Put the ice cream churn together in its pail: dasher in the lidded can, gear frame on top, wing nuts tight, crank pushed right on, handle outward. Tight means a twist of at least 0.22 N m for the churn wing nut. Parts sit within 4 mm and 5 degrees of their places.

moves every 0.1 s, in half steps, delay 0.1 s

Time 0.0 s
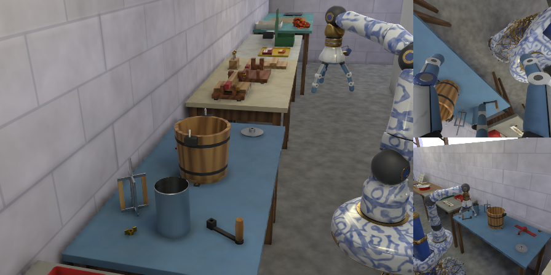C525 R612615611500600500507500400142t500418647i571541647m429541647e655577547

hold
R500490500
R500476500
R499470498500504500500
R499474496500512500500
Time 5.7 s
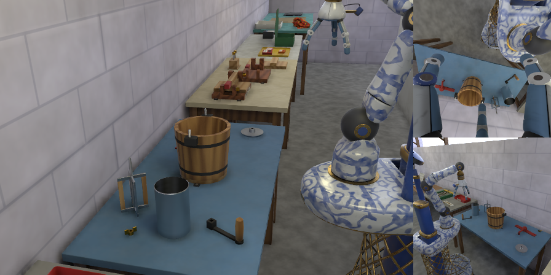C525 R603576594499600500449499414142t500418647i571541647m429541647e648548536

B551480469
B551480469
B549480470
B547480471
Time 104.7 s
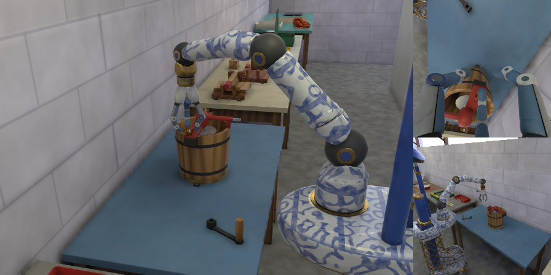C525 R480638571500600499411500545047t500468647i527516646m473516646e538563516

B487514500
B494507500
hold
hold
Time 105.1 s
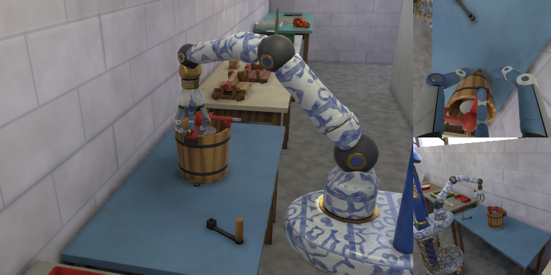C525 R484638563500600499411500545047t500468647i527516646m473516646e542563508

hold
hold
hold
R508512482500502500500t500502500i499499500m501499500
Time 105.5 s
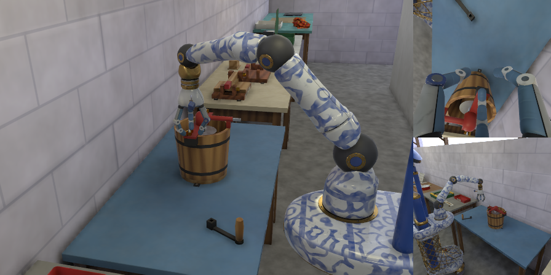C525 R484638563500600499411501545047t500468647i527516646m473516646e542563508

R516528459500504500500t500503499i497498499m504498499
R525540438500508500500t500510497i488493496m512493496
R531550427500514500500t500502500i498499500m502499500
R533558422500516500500t500507498i492496497m508496497
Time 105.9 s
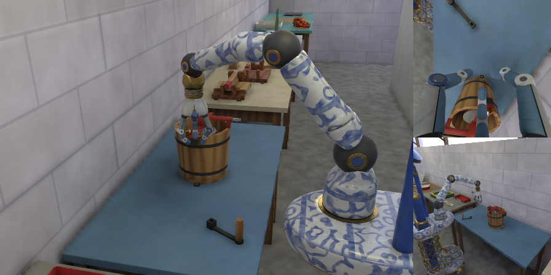C525 R488645553500600499413500549033t500474645i521512644m479512645e545559503

R531560421500518500500t500496502i505503502m495503502
R529564426499520498500
R528570431499520498500
R527576438500518500500
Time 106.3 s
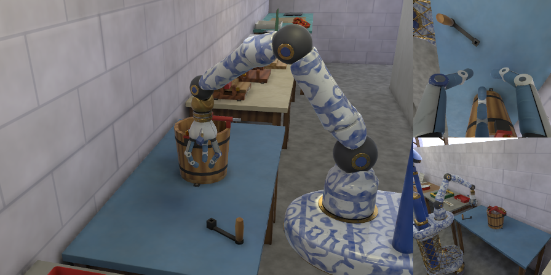C525 R494659537500600499421501561039t500472647i524514646m476514646e550554495

R523580445500516500500t500499500
R516578464498512501500
R507570480498508501500
R504550494
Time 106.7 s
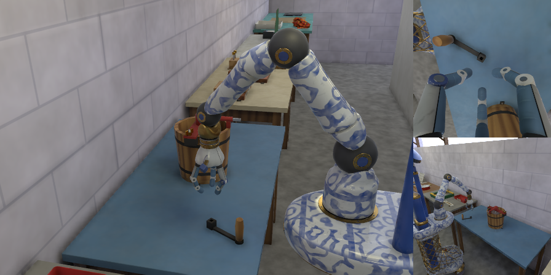C525 R498674528500600499427501569042t500471647i525515646m475514646e547556491

R501530497500502500500
R500514500
R500504500
hold
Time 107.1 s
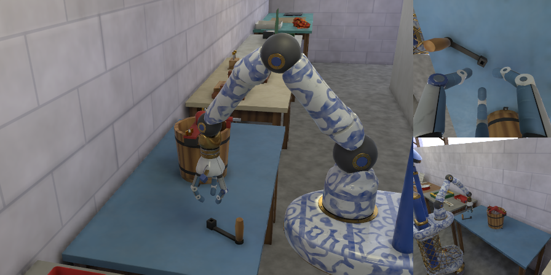C525 R499682527500600499429501571042t500471647i525515646m475514646e543559492

hold
R500524500
R501550502
R499570503
R499578503500498500500e455544516
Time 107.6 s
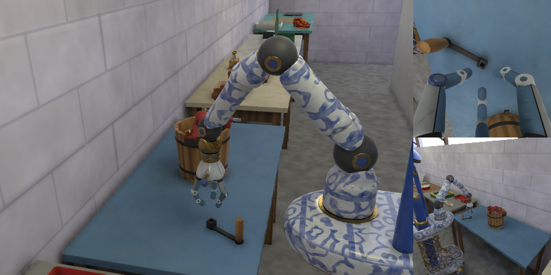C525 R499687527500600499429501571042t500471647i525515646m475514646e540562493

R501574502
R500562500t500503500i498499500m502499500
R500544500t500504499i496498499m504498499
R500528500t500511496i487492495m514492495
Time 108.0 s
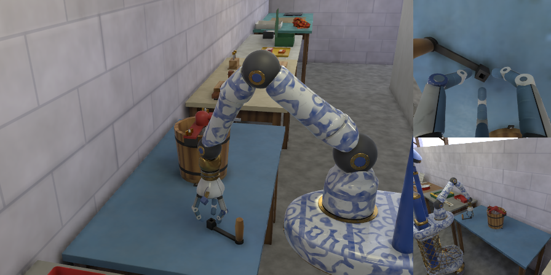C525 R499703527501600499429501570041t500471647i525514646m475514646e531571497

R502514499t500502499i498499499m502499499
Rt500498501i503501501m497502501
Ri505504503m494504503
Rt500500501i501501502m499501502
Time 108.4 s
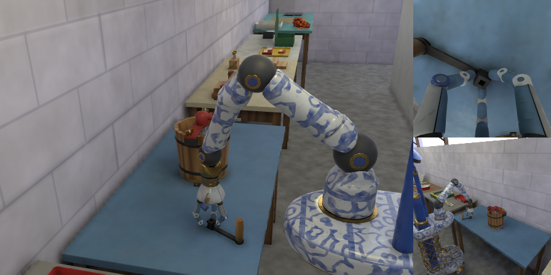C525 R499706527501600499429501570029t500477645i520511644m481511645e529573499

Rt500507501i494497501m506496501
Rt500511500i489494500m511494500
Rt500511500i489494500m511494500
Rt500505497i491495495m509495495
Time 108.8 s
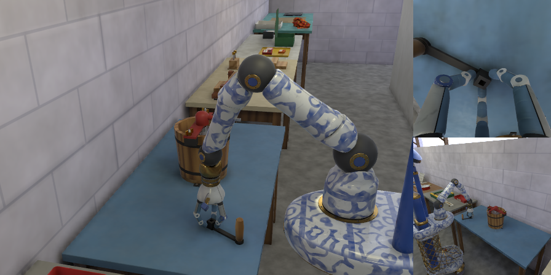C525 R499706527501600499429501570029t500479647i520512647m480511647e529573499

Rt500513491i479488485m521488485
Rt500522485i469483475m531483475
hold
Ri470486479m530486478
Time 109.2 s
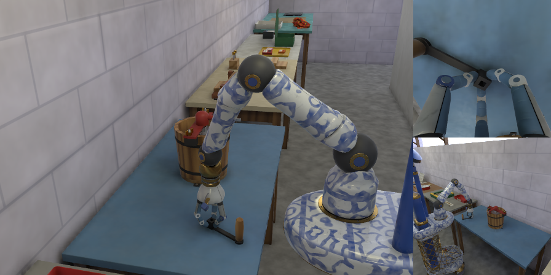C525 R499707527501600499429501570019t500484645i517508646m483507646e529573499

hold
hold
R500480500i470487479m530487479
R501458502
R511434511
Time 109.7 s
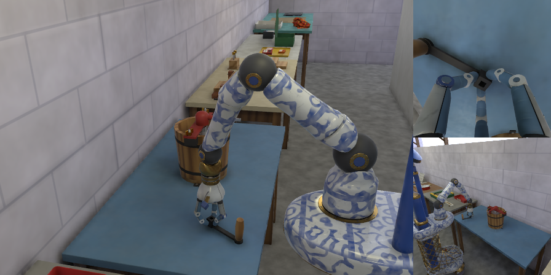C525 R499704527500600499429501570019t500484644i517507645m484507645e530572498

R525416524
R542418541499494498500
R554428554499488498500
R561440562499482498500m531488479
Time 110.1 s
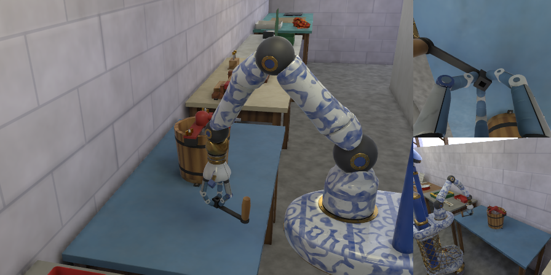C525 R504689532500600499427500569019t500484644i517508645m483507645e540562497

R565448566499478498500
R567456570499476498500
R568460572499476498500t500520489i469488479
R568460572501476497500
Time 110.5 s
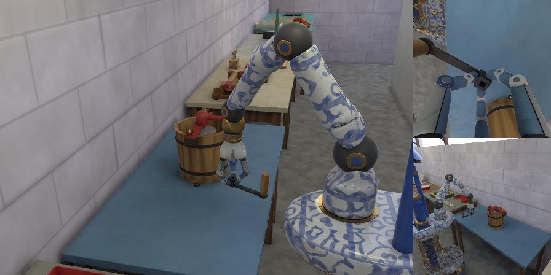C525 R519677548500600499416500555019t500484644i517507645m484507645e552554504

R568460572502474499500
R566462573500474500500m532488478
R566462573500476500500
R565462575503480507500
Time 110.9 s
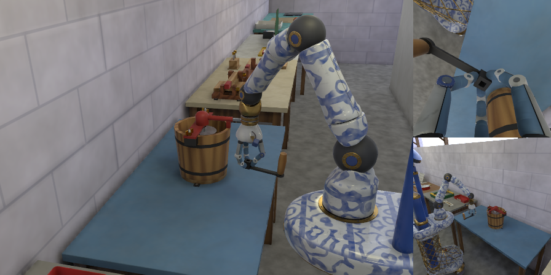C525 R534668564499600499407499538019t500484645i517508645m484507645e562551510

R564462573508482520500
R562466570512488540500
R559470562517494558500
R555474558520498565500
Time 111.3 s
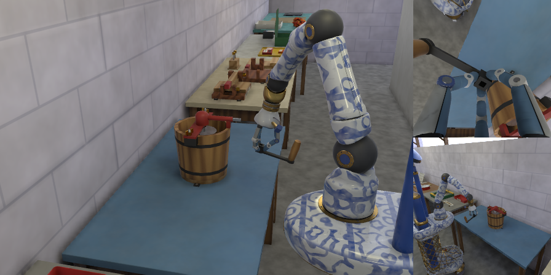C525 R546661579476597504407475527019t500485645i517508645m484507645e574548515

R548476556520500565500e556508542
R538476558518502566500t500519489i468488478m532489478
R529478562519502568500
R515480563519500570500
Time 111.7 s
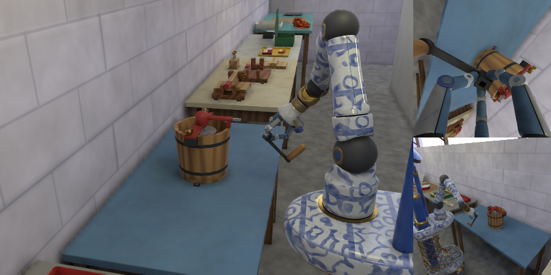C525 R554656590438577516426436521019t500485645i517508645m484507645e588549523

R497482564519500570500
R473486561519502570500
R451490554519502568500
R437496542515500559500t500518490i467488478m533489477
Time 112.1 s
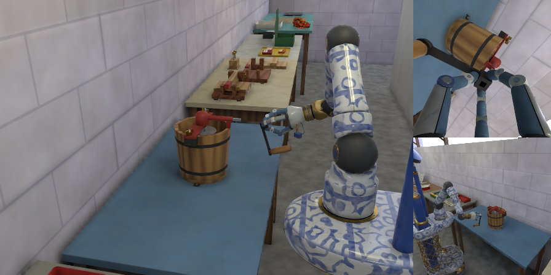C525 R552650606407528526474404508019t500485645i517508645m484508645e597562544

R434500529512500545500
R446502515507500527500
R462502507
R478500500
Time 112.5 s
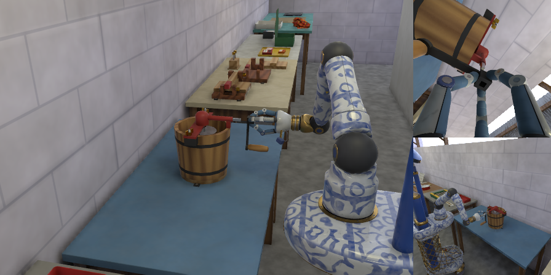C525 R541649612404500527500400500019t500485645i517508645m484508645e598577556

hold
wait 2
Rt500520488i463486473m537487472
R496500500499500498500t500523486i461485469m539485469
R492502501499500496500t500523485i461485468m539485467
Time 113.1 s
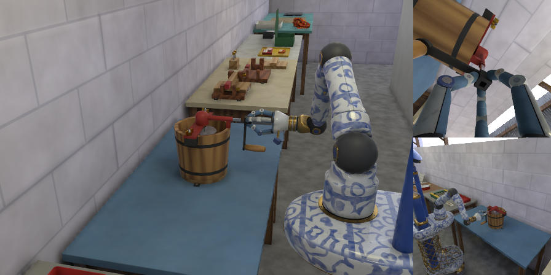C525 R539649612404499527501400501019t500485645i517508645m484508645e597577557

R490502502498500494500
R490500502500500494500m540485467
R490500502500500496500t500522486
R490500502499500496500
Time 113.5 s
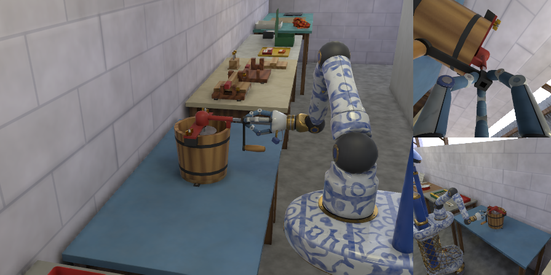C525 R537650613404502527498400502018t500485644i517508645m484508645e596576556

R490500502
R490498502
R490498502501500497500
R490498502500500494500
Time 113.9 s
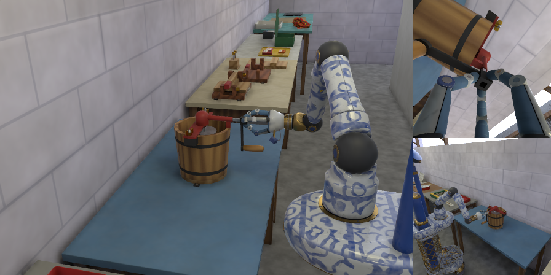C525 R535650613404505527496400502018t500486644i517508645m484508645e595576556

R488500503500500494500t500521487i460484467m539485468
R486500503500500494500i460485468
R484500504i461485469m539486469
R482500503
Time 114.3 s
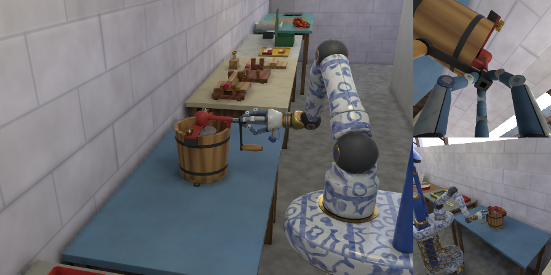C525 R534650614404508527492400502018t500486644i517508645m484508645e593574555

R480500504
R480500504
R479500502
R477502503t500520488
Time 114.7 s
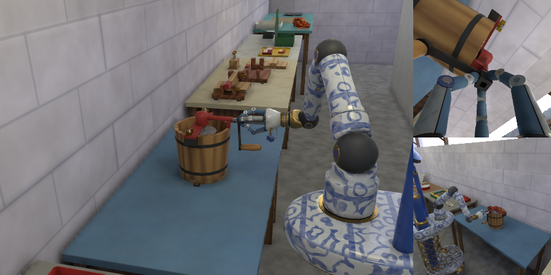C525 R532650614404509527491400502018t500486644i517508645m484508645e592574555

R477502503
R477500503
R477500503
R477500503
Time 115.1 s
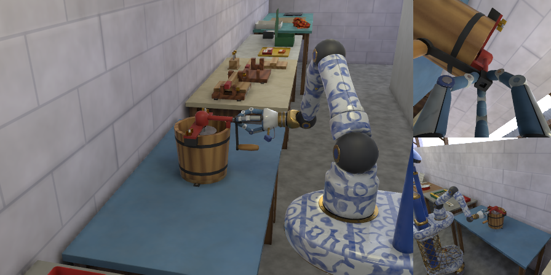C525 R530650615404509527491400502018t500486644i517508645m484508645e591574555

R477500503
R477500503
R477500503
R475500503
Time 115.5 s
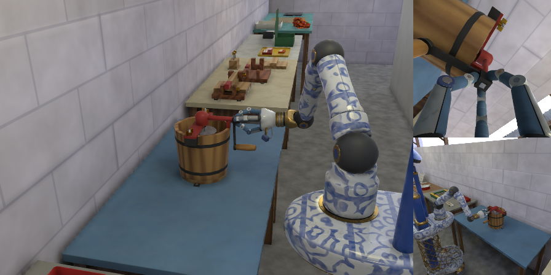C525 R527650615404509527491400502018t500485644i516508645m484508645e590575555

R472500505t500525483i465481471m536481470
R470500506
R465498505
R465494505t500522486m535484472
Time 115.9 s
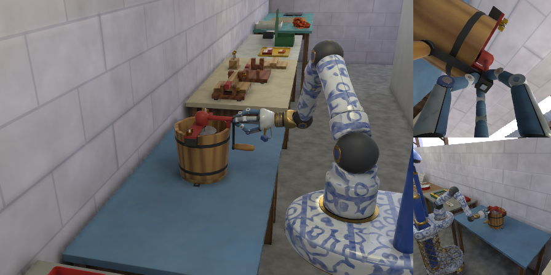C525 R527650616404509527491400502016t500487643i517505644m484506644e590575555

hold
R496502501500500500500
hold
hold
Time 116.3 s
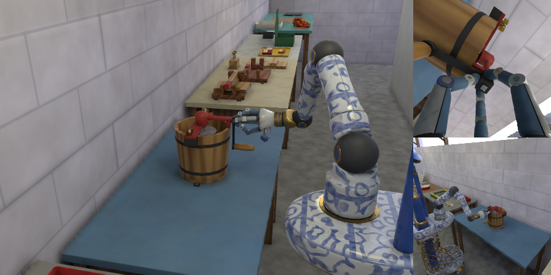C525 R527650616404510527490401503015t500488642i517504644m484505644e590575555

hold
hold
hold
R494498500496500500500
R496498500491500499500t500516491i471488481m528487481
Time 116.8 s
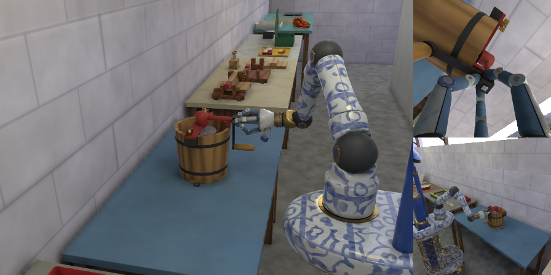C525 R527651616404510527490401503014t500489641i517504644m484505644e590575555

R496500500493500499500t500506497i489496495m510495495
R496500500t500499500i500501500m500500501
Ri501501500m499501500
Rt500499500i501501500m499501500
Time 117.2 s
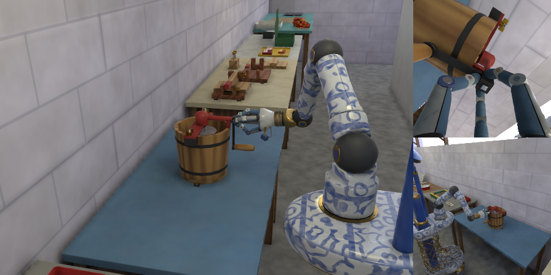C525 R527651616404512527489401507017t500488642i519504644m483505644e590574555

Rt500498500i501501500m499501499
Rt500497500i501501500m499502500
Rt500497500
Rt500497501m499501500
hold
R504500499t500495502i501502500m498501500
R527500491t500487504i504506501m495505501
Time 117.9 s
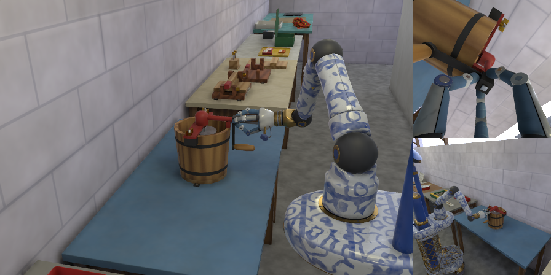C525 R526651616404512527489401507022t500485641i521506644m480507644e589574554

R554500485t500487504i504507502m495506502
R582498478i504506502m496505502
R594500475i502504501m497503501
R592500476
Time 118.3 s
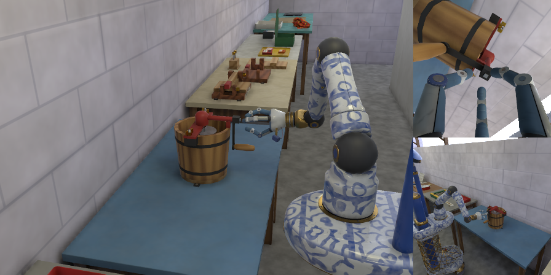C525 R537651613405512527489401507039t500472646i524512646m476513646e594573553

R578500480t500499501m499502500
R552500485i501501500
R531500492
R514500497
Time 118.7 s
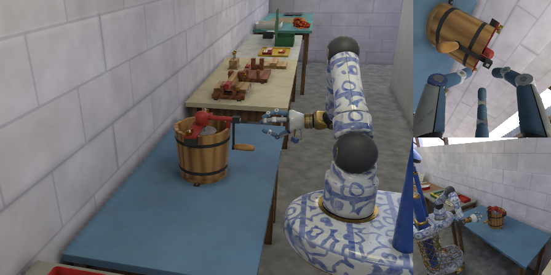C525 R553651609405512527489401507043t500470647i525514646m474515646e601572552

hold
hold
hold
hold
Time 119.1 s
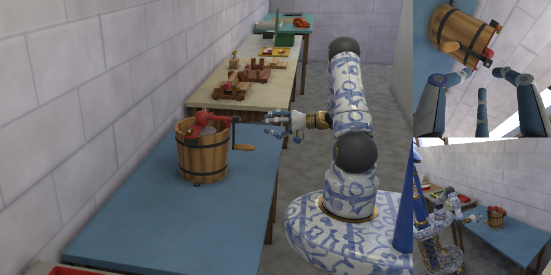C525 R555651608404512527489401507044t500470647i526515646m474515646e602572552

hold
hold
hold
hold
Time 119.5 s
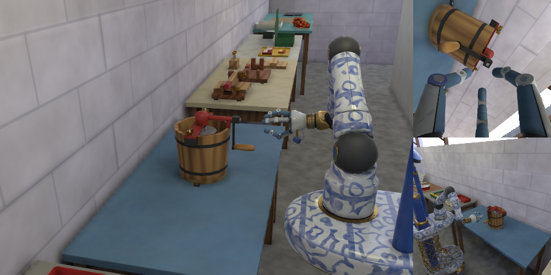C525 R555651608404512527489401507044t500470647i526515646m474515646e602572552

hold
hold
hold
hold
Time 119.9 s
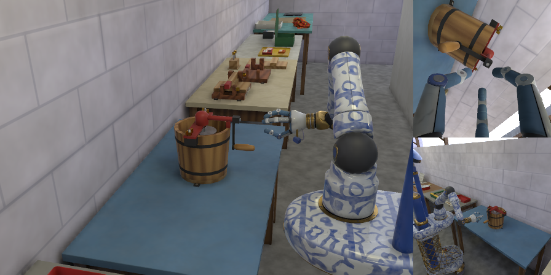C525 R555651608404512527489401507044t500470647i526515646m474515646e602572552

done
